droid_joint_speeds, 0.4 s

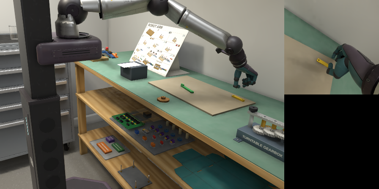R joints 22 84 -42 41 84 43 -66, 702 -376 912, 0 0 -100, 99 -13 0, 9, tips 18 30 107, 18 65 108, 6 43 74, -10 40 66, -21 39 59. Torso joints 818. Base. Camera -330 -1047 1301, 54 76 -36, 82 -57 4

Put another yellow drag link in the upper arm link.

[0.00, 0.01, 0.01, 0.00, 0.00, -0.01, -0.01, 0.90, 0.000, 0.000, 0.000, 0.000, 0.000, 0.000, 0.000, 0.000, 0.000, 0.000, 0.000, 0.000, 0.000, 0.000, 0.000, 0.000, 0.000, 0.000, 0.000]
